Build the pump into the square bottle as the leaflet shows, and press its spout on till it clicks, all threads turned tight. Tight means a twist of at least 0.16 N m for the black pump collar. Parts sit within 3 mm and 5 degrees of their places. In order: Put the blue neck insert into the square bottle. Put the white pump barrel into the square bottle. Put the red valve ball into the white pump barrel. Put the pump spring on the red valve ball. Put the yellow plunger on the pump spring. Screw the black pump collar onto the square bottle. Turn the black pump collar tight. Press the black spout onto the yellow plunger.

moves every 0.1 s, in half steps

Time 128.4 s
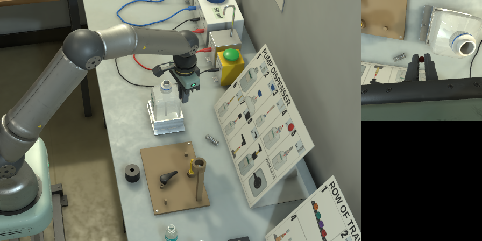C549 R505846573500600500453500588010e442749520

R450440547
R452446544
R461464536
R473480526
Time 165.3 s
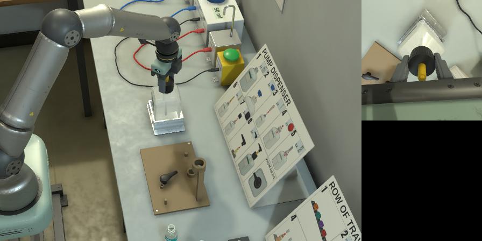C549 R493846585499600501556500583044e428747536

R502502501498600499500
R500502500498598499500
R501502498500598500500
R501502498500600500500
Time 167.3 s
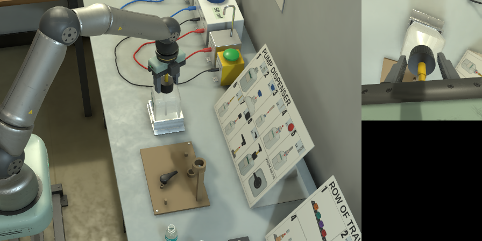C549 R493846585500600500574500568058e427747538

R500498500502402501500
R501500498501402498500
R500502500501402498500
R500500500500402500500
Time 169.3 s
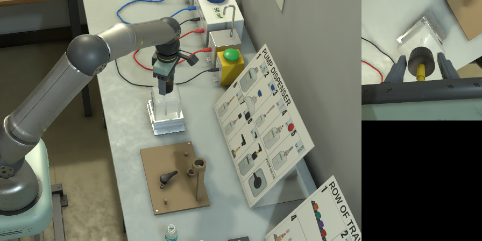C549 R493846584500600501464501407058e446750516

R500500500500498500500
R500500500500500500494
R500500500
hold
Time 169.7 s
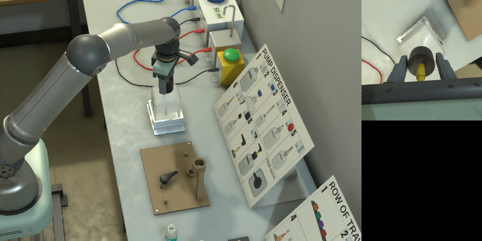C549 R493846584500600501464501407052e446750516

R500500500500502500494
R500500500
R500500500500500500494
hold
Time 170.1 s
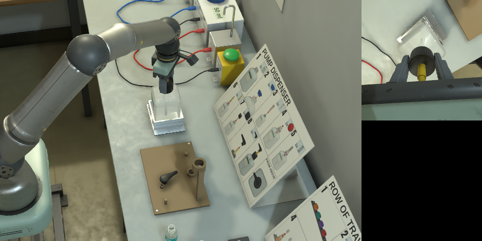C549 R493846585500600501464501407044e446750516

hold
hold
R500500500500500500494
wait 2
R500500500500542500500
R500500500500586500500
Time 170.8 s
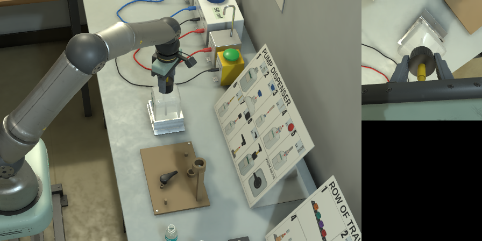C549 R493846584500600501444500417044e445750517

R500500500500598500500
R500500500500598500500
R500500500500598500500
R500500500500600500500
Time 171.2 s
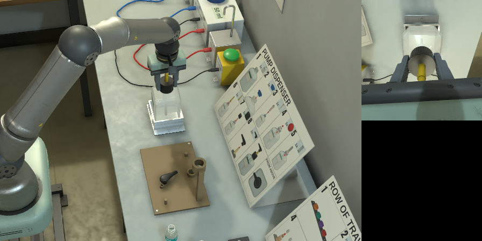C549 R493846584500600500402500480044e441748522

R502500501500600500500
R502500501500598500500
R502500501500598500500
R502500501500600500500
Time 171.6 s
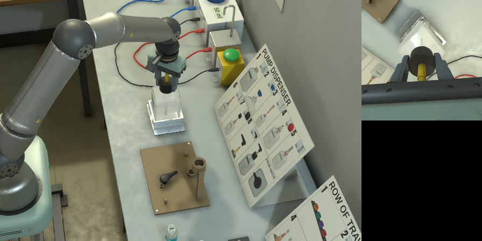C549 R493846584499600500416499554044e437747526

R502500501501600498500
R500502500501598498500
R500502500500598500500
R502502501500598500500
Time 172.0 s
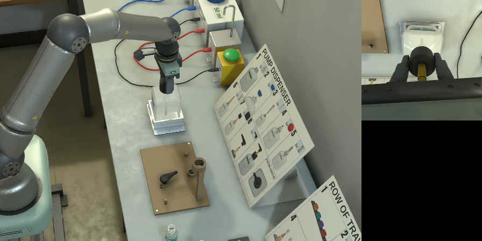C549 R493847585500600500476499597044e433747530

R502502501500598500500
R501502498500600500500
R501502498500600500500
R500502500500598500500
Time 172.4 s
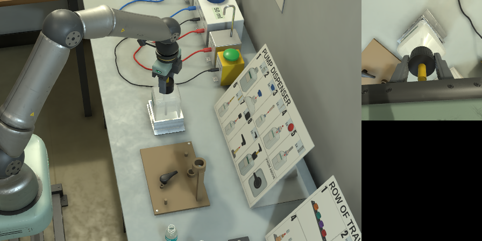C549 R493847585499600501550500586044e429747535

R500502500500598500500
R500502500500600500500
R500502500500600500500
R502502501500596500500
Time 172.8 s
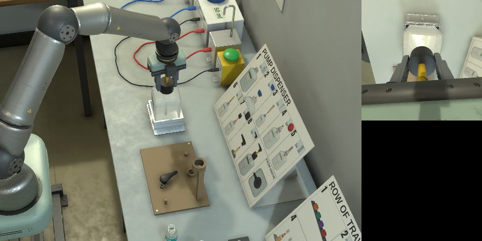C549 R493847585500600501596500527044e426748539

R502502501500584500500
R500502500500574500500
R501500498500570500500
R501500498500568500500
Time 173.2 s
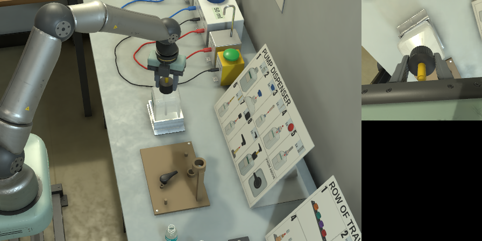C549 R493847584499600501596501471044e423749543

R500500500500568500500
R502500501500566500500
R502500501498542499504
hold
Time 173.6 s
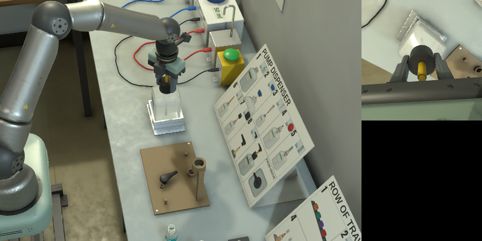C549 R493847585500600500579500439044e421749546

R503500499500504500504
hold
hold
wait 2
R500500500500502500518
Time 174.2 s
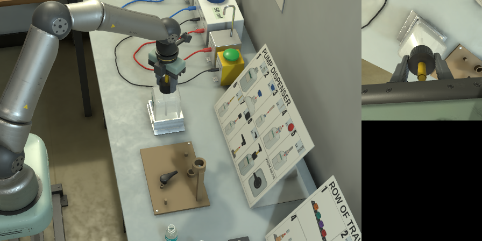C549 R493847585500600501579501439044e421749546

hold
hold
hold
hold
hold
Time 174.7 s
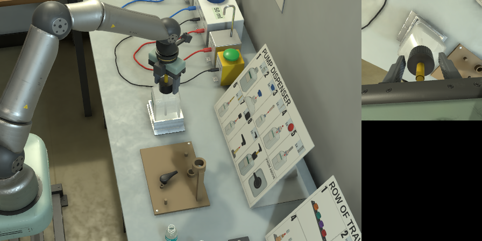C549 R493847584500600501579501438062e421749546

R500478500
R500452500
R500430500
R500422494500502500497
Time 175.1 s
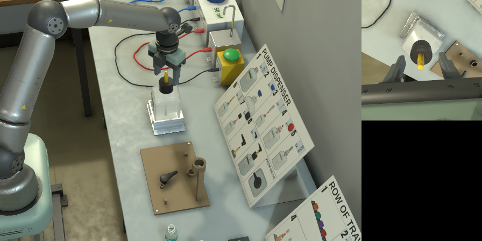C549 R493835584500600501579501438061e419747543

R500448466500504500500
R499488434500506500500
R501522419500508500500
R499540416500510500497
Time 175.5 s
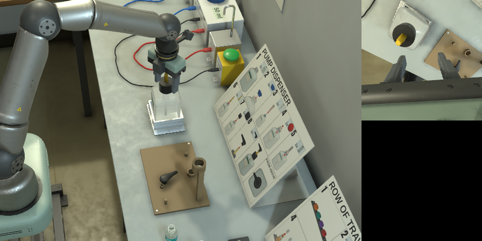C549 R493834570500600501575501434056e416741536

R499550416498510499500
R499552416498510499500
R500552421500508500500
R501552419500510500496
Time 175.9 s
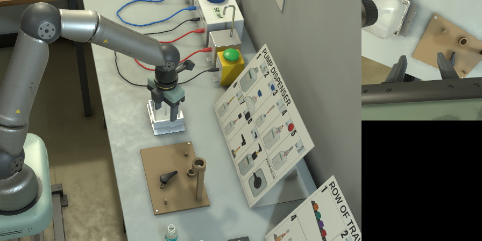C549 R493846552500600501570500429052e418740532

R499552418500510500500
R499554418500508500500
R501554419498508499500
R500552421498510499497
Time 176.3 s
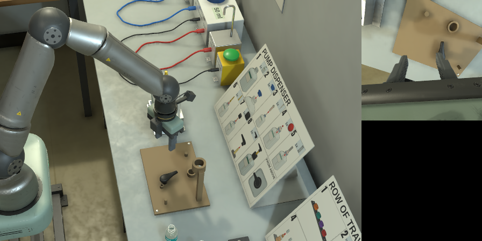C549 R493858533500600500565500424049e423740528

R499550423500510500500
R501544430500508500500
R500536444500506500500
R500526461500504500500
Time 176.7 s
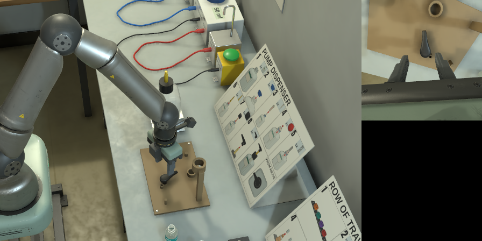C549 R493867519500600500560500420049e430743525

R501512479
hold
hold
hold
R498516499499502502500
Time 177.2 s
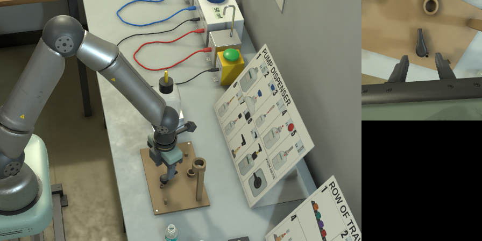C549 R493868518500600500560500420049e431743525

R497534501499504502500
R499540502
R500534500
R500530500
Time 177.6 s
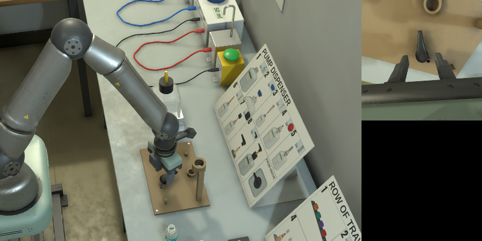C549 R493876518499600500559500419049e436747526

R500526500
R498516499
R500504500
hold
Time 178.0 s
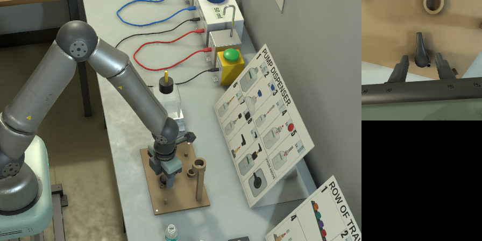C549 R492879518500600500559500419049e438749527

R500500500500500500460
R500500500500500500460
R500500500500500500460
R500500500500500500490
R500500500500500500490
R500500500500500500490
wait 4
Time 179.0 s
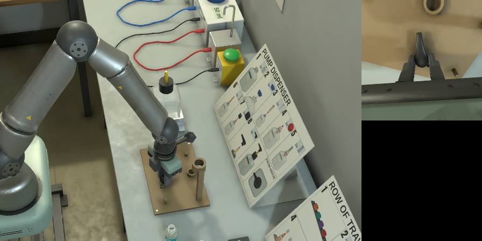C549 R493879518500600500559500419024e438749527

R500476500500496500500
R499452502500490500500
R499432508500480500500
R502422518500472500500
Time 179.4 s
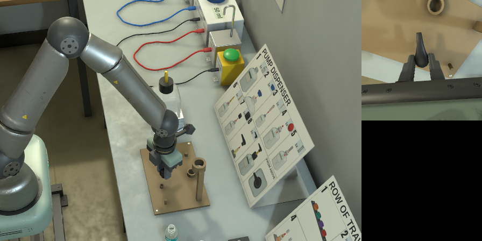C549 R492870519500600500565500424024e432744525

R500418530498468499500
R498420544500468500500
R499426555500468500500
R499434564500466500500
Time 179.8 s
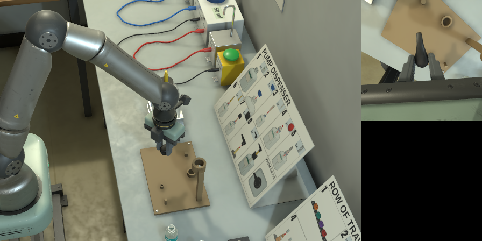C549 R492852528501600500582500443024e421737522

R499442572499466502500
R498448578499466502500
R497454582500466500500
R497456582500468500500
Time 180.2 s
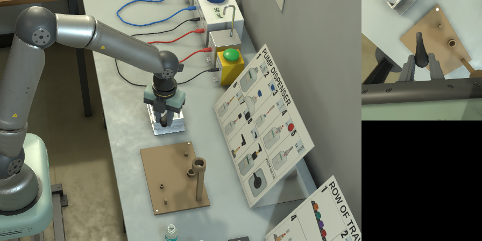C549 R492840545500600499594500466024e417736523

R497458582500466500500
R499458583502466501500
R498458585502466501500
R497460582500468500500
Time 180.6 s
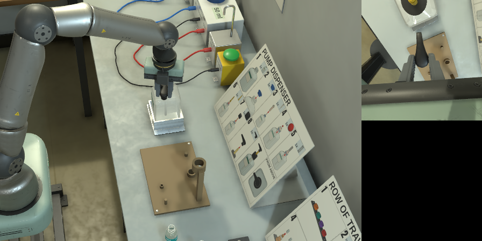C549 R491830563500600500600500492024e416737527

R498462580500468500500
R498466574500470500500
R500480558500478500500
R498490540500484500500
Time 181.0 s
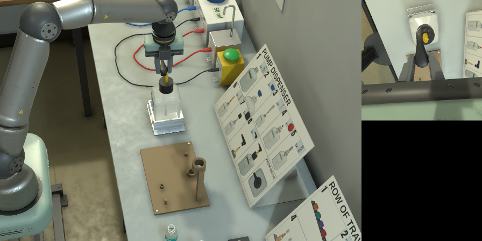C549 R490823579500600499599500514024e417740532

R499496521
R500500506502498501500
hold
hold
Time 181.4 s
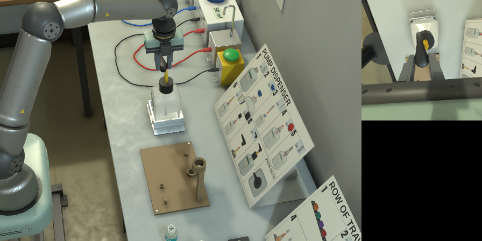C549 R490823582500600500598500518024e418741533

R507508509498500499500
R514516518496500499500
R511520515
R504518506
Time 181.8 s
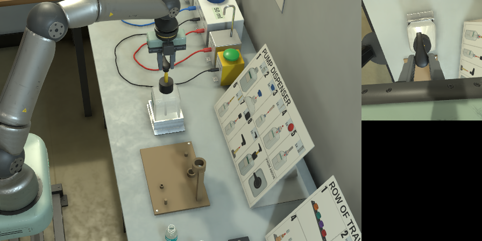C549 R492826585500600498598500518024e420743537

R502518501
R502520501
R500512500
hold
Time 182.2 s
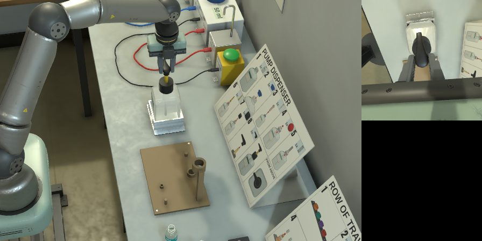C549 R493829585500600498598500518024e421744537

hold
R500504500
R500506500
R500510500
R500512500
R500516500
R500518500
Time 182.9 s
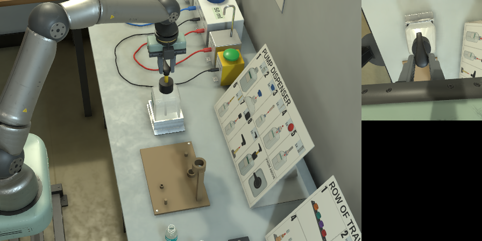C549 R493830585501600499598500518024e421744537

R500518500
hold
hold
R500508500498500499518
R500502500
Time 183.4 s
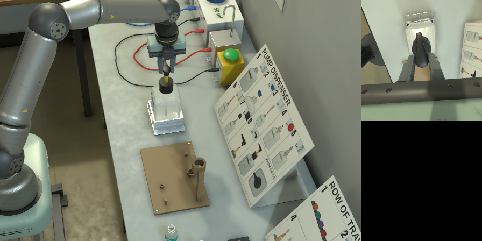C549 R493830585501600498598500518036e421744538

hold
R500496500
hold
hold
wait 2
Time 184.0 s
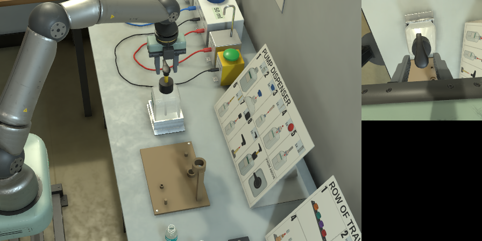C549 R493830585501600498598500518042e421744538

R500482500500500500505
R500462500500500500515
R500444500
R500434500500500500508
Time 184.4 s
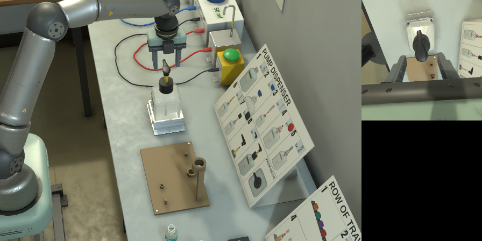C549 R493822585501600498598499518057e420743536

R500430500
R500436500499500502505
R500450500
R500466500
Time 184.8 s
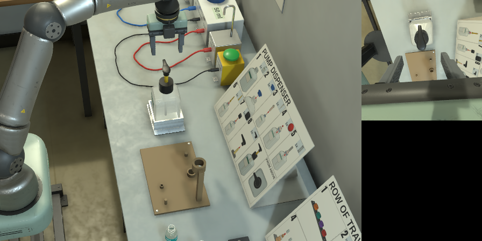C549 R493808585500600498598500518070e419741534

R500482500
R500494500
hold
hold
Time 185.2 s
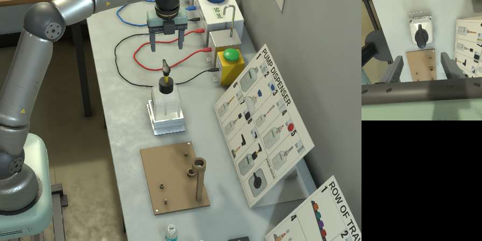C549 R493806585500600498598500518070e419741534

hold
hold
hold
hold
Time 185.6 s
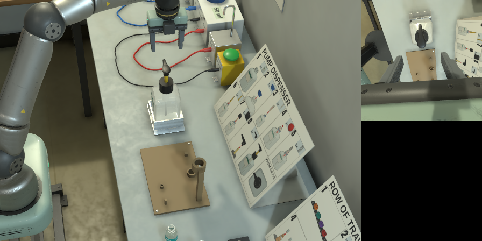C549 R493806585500600498598500518070e419741534

hold
hold
hold
hold
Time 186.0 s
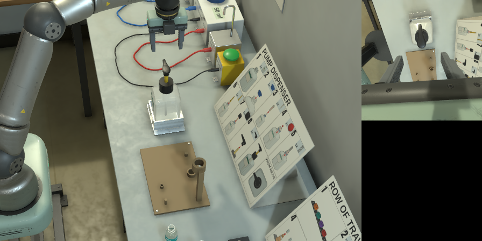C549 R493806585500600498598500518070e419741534

done
